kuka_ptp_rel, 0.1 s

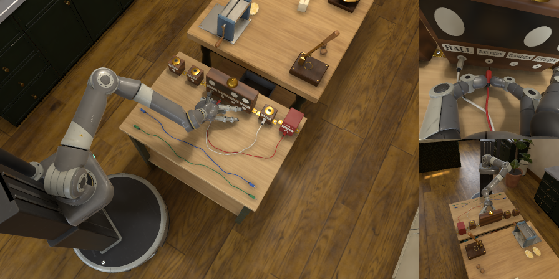R joints -43 79 -58 102 130 67 -45, 799 58 37, 76 24 -61, 37 -92 10, 5, tips 0 -16 158, 30 127 155, 0 12 160, -30 126 155. Torso joints 736. Camera 310 -525 1466, 22 29 -93, 80 -59 0

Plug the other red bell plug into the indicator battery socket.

PTP_REL {A1 0.32, A2 0.05, A3 0.06, A4 -0.65, A5 -0.40, A6 0.09, A7 0.02}
GRIP(0.0)
